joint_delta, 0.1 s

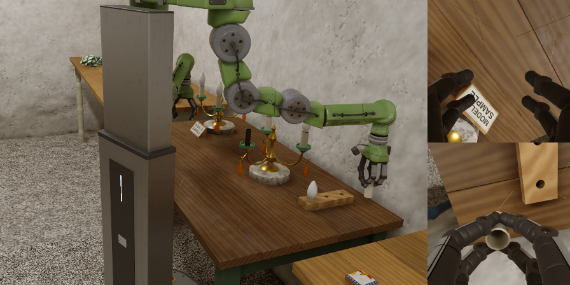R joints 38 16 51 26 142 114 44, 490 -523 105, 0 0 -100, 51 86 0, 0, tips 20 -4 147, 18 7 147, -18 1 145, -18 -6 145. L joints 30 -1 36 79 64 -153 -22, 440 407 124, 0 0 -100, -55 83 0, 63, tips 19 40 147, 18 -39 146, -18 -40 147, -18 40 146. Torso joints 740. Base. Camera -868 -1083 722, 67 66 -34, 71 -70 5

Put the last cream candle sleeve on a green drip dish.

R496486516504493515496500t499510496i500485494m500490495r500509496 L500500500500500500500501t500499500i500500500m500500500r500500500 B500500500
